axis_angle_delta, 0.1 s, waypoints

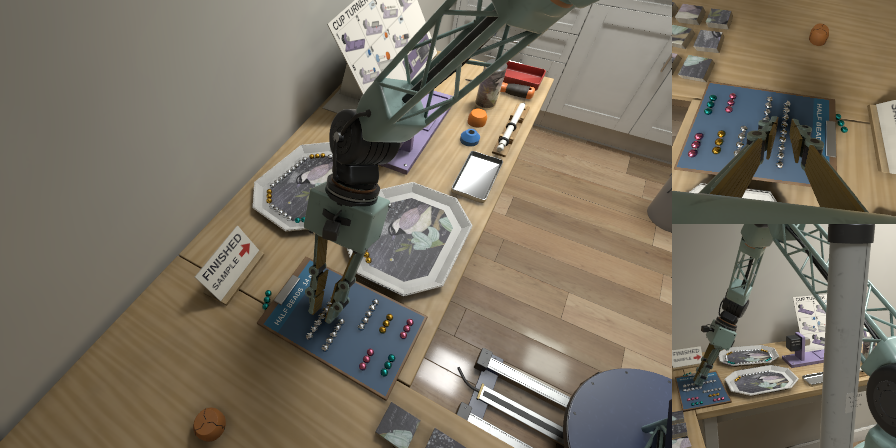R 878 284 37, 1 49 -87, 100 -2 0, 26. Camera 651 550 756, 34 -50 -80, -87 -50 -6

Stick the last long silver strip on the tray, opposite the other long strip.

position: 0.0 0.0 0.0; rotation: 0.79 -0.24 -0.57 0.7; gripper: 0.7
